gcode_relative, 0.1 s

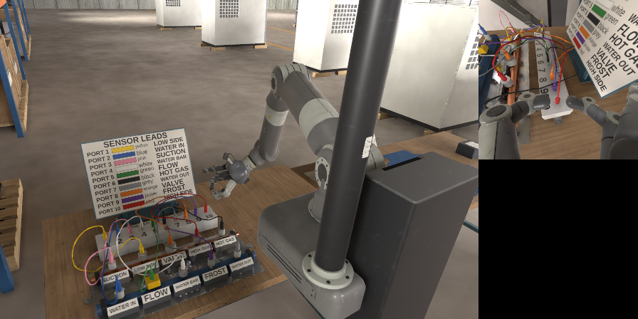R 688 16 153, 22 77 -60, 96 -29 -1, 26, tips 0 -26 158, 30 124 157, 0 23 160, -30 124 157. Base. Camera -367 541 898, 76 -47 -45, -51 -86 3

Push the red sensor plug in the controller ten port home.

G91 G1 X-2.6 Y-2.7 Z20.6 A-0.4 B0.0 C0.8 S25.7
